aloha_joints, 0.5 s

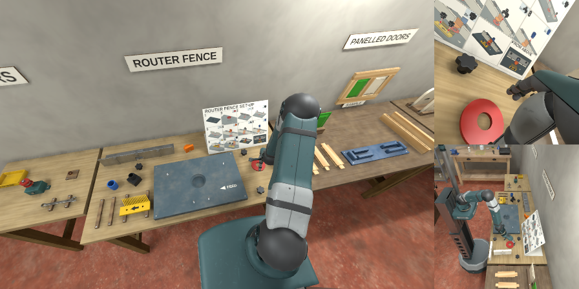R joints 25 57 116 -30 0, 524 -196 63, 0 0 -100, 91 -41 0, 96, tips 15 -12 123, 21 106 124, 4 106 125. Torso joints 830. Base. Camera 16 160 925, 62 -11 -78, -17 -99 0
[0.431, 0.992, 2.016, -0.515, -0.006, 1.00, 0.015, -0.012, 0.123, 0.021, 0.106, 0.124, 0.004, 0.106, 0.125, 0.830, 0.000, 0.000, 0.000]

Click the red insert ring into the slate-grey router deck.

[0.427, 1.031, 1.990, -0.531, -0.002, 1.00, 0.015, -0.012, 0.123, 0.021, 0.106, 0.124, 0.004, 0.106, 0.125, 0.830, 0.000, 0.000, 0.000]
